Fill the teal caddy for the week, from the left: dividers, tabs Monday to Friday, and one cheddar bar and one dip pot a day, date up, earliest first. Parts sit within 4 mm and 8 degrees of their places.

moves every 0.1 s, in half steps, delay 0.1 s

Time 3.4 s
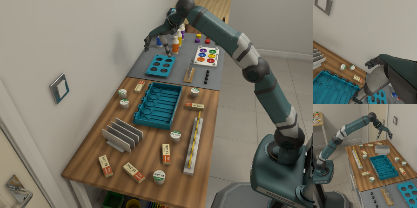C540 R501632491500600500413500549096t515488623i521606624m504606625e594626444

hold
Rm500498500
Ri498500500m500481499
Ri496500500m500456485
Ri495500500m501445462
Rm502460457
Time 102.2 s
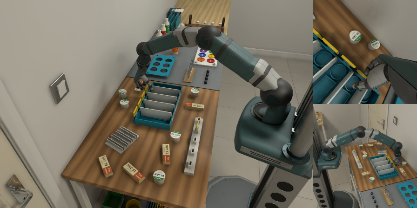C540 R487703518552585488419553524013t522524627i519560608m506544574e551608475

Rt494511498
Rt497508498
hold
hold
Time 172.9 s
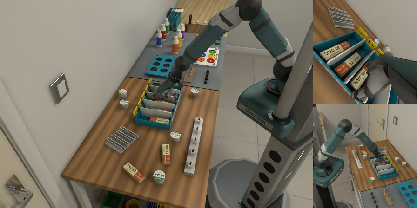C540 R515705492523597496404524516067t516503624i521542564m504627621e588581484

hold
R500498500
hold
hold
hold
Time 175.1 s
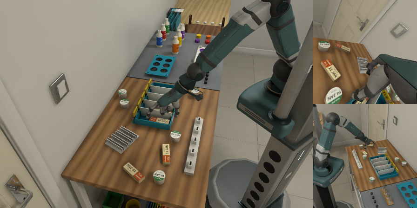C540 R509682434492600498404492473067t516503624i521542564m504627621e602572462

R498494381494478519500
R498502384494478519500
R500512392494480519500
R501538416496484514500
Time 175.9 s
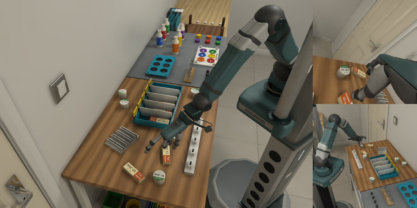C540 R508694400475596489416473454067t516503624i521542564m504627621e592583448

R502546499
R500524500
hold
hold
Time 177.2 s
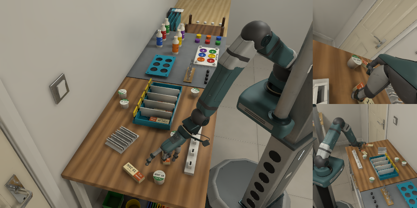C540 R507710400475596489416473454067t516503624i521542564m504627621e584592444

R468504499500502500500
R454500499500504500500
R446498501500504500500
R443498507500506500500
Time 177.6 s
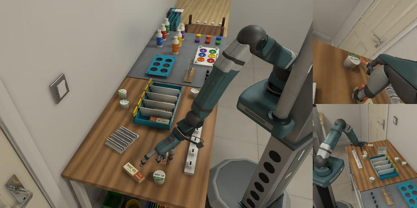C540 R499711400475596489415473456067t516502624i521542564m504627621e581596444

R442500515500506500500
R444500523498508501500
R448500530498508501500
R458498531501508502500
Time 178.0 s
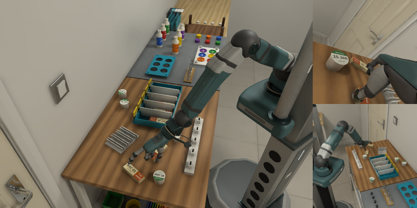C540 R488711404475596490412473461067t516502624i521542564m504627621e577600446

R467496528501506502500
R484486517
R498474505
R513464507505498497500
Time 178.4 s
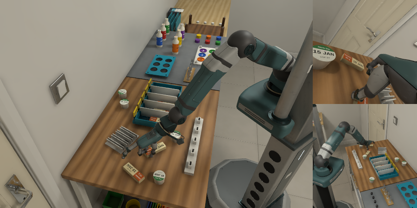C540 R483708407474596491411472463067t516502624i521542564m504627621e576600448

R528464515511496492500
R545478530518492486500
R559496544522490482500
R564504548525488478500
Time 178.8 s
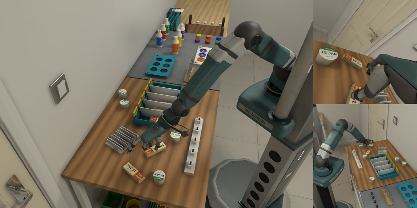C540 R492704413482598501412484456067t516502624i521542564m504627621e582592451

R560506545523488479500
R548504536517490484500
R533504523511494490500
R515500510506496495500
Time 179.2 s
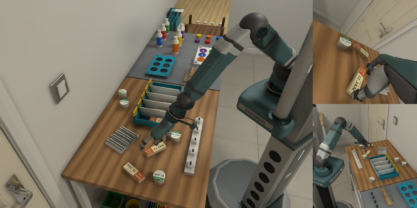C540 R502705421492599512414500449067t516502624i521542564m504627621e585587453

R505500504
hold
hold
R496508500504494503500
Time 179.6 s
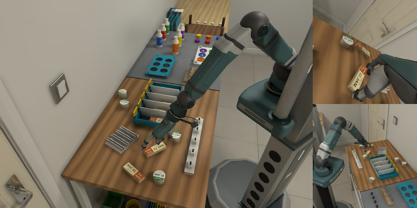C540 R503705421493599513415501448067t516502624i521542564m504627621e585587453

R490516498509488504500
R488528499509488504500
R490534498506490503500
R496534500
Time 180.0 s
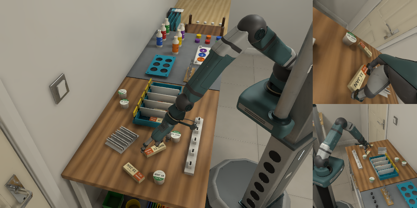C540 R501710421490598518419502442067t516502624i521542564m504627621e582591452

R500528500
R500518500
R500506500
hold
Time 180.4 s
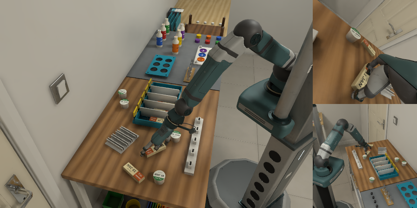C540 R501714421489598518419502441067t516502624i521542564m504627621e580593451

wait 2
Rt500504500m500492502
Rm500491503
Rm500491503
Rm500495501
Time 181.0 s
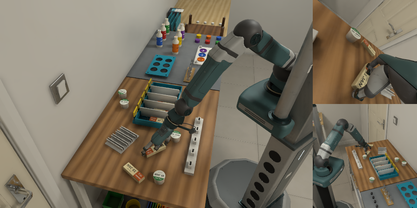C540 R501714421489598518419502441060t516506624i521542564m504619623e580593451

Rm500495501
Rt499503500m500493501
Rt499505500m500492501
Rt499506500m500491502
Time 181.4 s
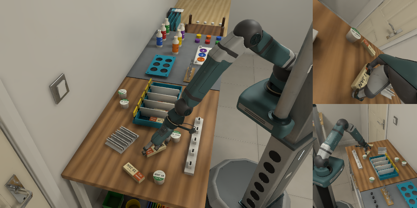C540 R501714421489598518419502441059t516504624i521542564m504615624e580593451

Rt499509500
Rt500511500m500492503
Rt500513500
hold
R500498500
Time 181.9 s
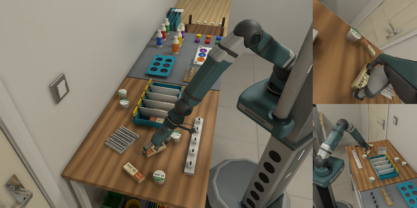C540 R501714421489598518419502441057t516507624i521542564m503616624e580593451

R500482500
R500462500
R501434502
R503416505
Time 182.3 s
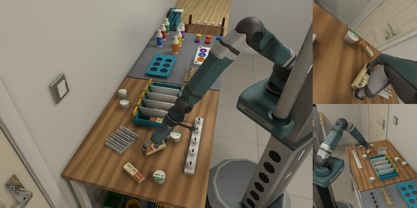C540 R501707421489598518419502441057t516507624i521542564m503616624e584589453

R504408525499506498500
R507416548497512499500
R511444580496520497500
R514472603495526498500
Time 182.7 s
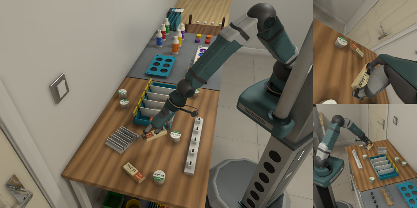C540 R502690430491598517415502447057t516507624i521542564m503617624e592579459

R516492616495530498500
R516498620495530498500
R516500620496530497500
R514500621496530497500
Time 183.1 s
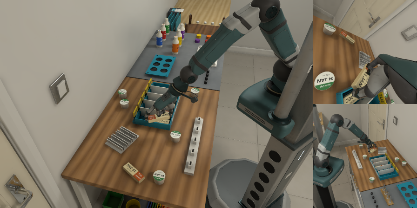C540 R506689454496599514406501467057t516507624i521542564m503617624e596575468

R515500623497530499500
R518500624497530499500
R518498624497530499500
R515500623497530499500
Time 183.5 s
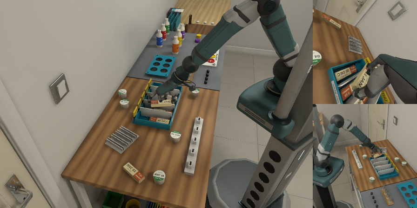C540 R509690478500599512401501488057t516507624i521542564m503617624e599573476

R515500623497532499500
R517502622496530502500
R516508616498528501500
R516518603498526501500
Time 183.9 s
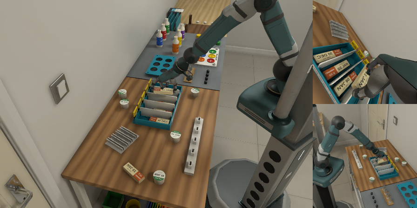C540 R512690501501600509400501509057t516507624i521542564m503617624e600573484

R510530567
R505536531500506500500
R500526509
hold
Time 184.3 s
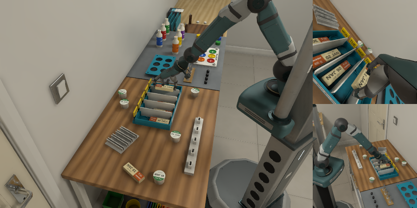C540 R514697509502600508401501517057t516507624i521542564m503617624e596576488

hold
hold
R501510497502500504500
R502522495502498508500
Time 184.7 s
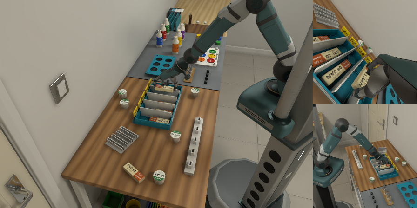C540 R513697510501600509401500516057t516507624i521542564m503617624e596576488

R503536496502498508500
R501544497
R500546500501500502500
R500540500
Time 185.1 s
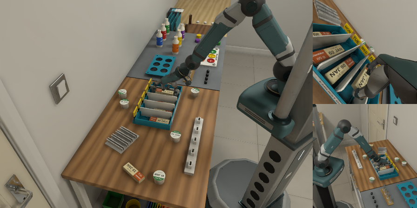C540 R514706509498599510401496516057t516507624i521542564m503617624e590580490

R500530500
R502520499
hold
hold
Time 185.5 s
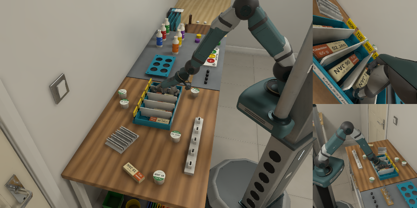C540 R514710509497599510401496516057t516507624i521542564m503617624e588583491

hold
R501496502
R499496503500502500500
hold
R500502500
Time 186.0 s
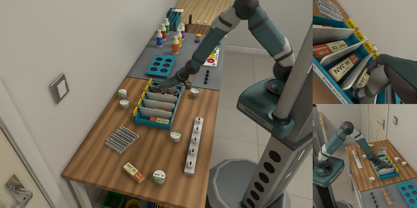C540 R514710509497599510401496516057t516507624i521542564m503617624e588583491

hold
hold
hold
Rt501491500m500512495
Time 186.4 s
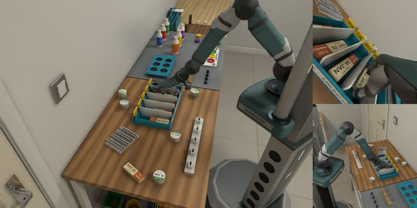C540 R514710509497599510401496516057t516507624i521542564m503617624e588583491

Rt501487499m500515493
Rt502485499m500515493
Rt500497500m500506498
Rt499505500m501498502
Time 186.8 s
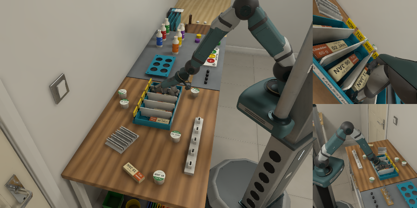C540 R514710509497599510401496516078t517494624i521542564m503632617e588583491

Rt499508501m501495503
Rt499506500
Rm500498501
hold
hold
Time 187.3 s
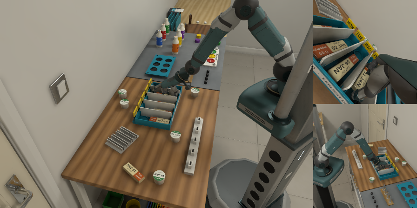C540 R514710509497599510401496516067t516503624i521542564m504627620e588583491

hold
R498494501496500488500
R496486502492500477500
R495480503490500469500
R495478503489500467500
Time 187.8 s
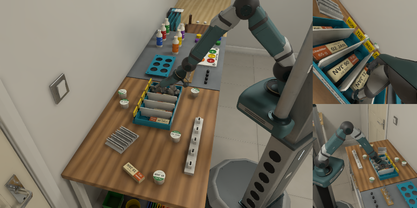C540 R514708509511599506402510516067t516503624i521542564m504627620e588583490

R503482501492500472500
R510488497495500482500
R518494495
R518498495
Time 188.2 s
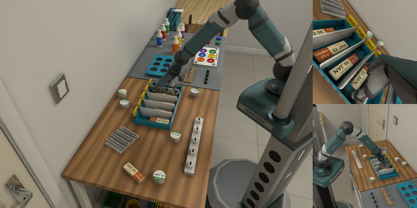C540 R516705509525597502404524516067t516503624i521542564m504627620e588582490

R519500497
R519500497499500498500
R519500497
R516500496
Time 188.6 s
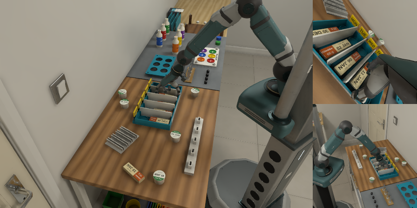C540 R519705508525597502404525516067t516503624i521542564m504627620e590581490

hold
hold
hold
R496494502
R492482502
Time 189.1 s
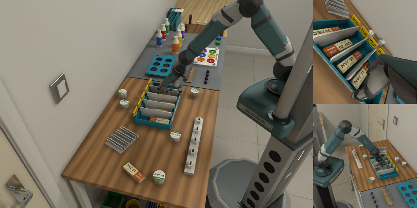C540 R520705508525597502404525516067t516503624i521542564m504627620e591580490

R494456501
R496430497
R492414477500496504500
R481418451499494507500
